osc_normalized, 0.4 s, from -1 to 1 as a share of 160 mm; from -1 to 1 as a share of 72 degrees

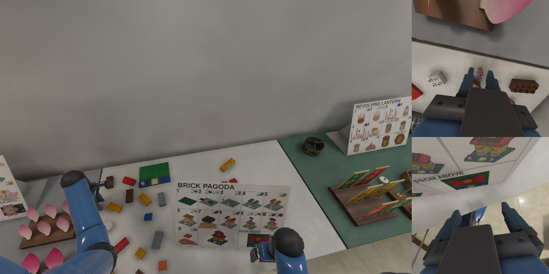R 232 -221 79, 0 0 -100, -3 -100 0, 94. L 448 491 31, 0 0 -100, 97 23 0, 30. Base. Camera 110 0 852, 68 0 -73, 0 -100 0

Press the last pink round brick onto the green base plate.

[0.000, 0.000, 0.000, 0.000, 0.000, 0.000, -1.00, 0.001, 0.001, -0.057, 0.000, 0.000, 0.000, 0.36, 0.000, 0.000, 0.000]
